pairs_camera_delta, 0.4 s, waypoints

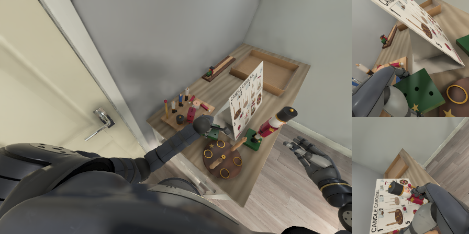R 422 90 418, -40 -64 65, 87 -4 50, 96, tips 15 -12 123, 21 106 124, 4 106 125, -13 107 122, -28 104 102. L 188 70 684, 16 59 79, -37 78 -50, 84, tips 15 3 124, 24 -96 126, 6 -96 125, -10 -43 56, -22 -42 51. Base. Head 17 56. Camera 696, 0 -56 -83

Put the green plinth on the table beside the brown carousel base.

R: position x=+0 y=+0 z=+0 | L: position x=-90 y=+86 z=-29 rotation rx=+0.8 ry=+1.3 rz=-0.4 grip=-15 thumb thumb_x=+0 thumb_y=-18 thumb_z=+1 index index_x=+0 index_y=+8 index_z=+1 middle middle_x=+1 middle_y=+9 middle_z=+0 ring ring_x=+0 ring_y=+0 ring_z=+0 little little_x=+0 little_y=+0 little_z=+0 | base forward=+0 left=+0 turn_left=+0.0
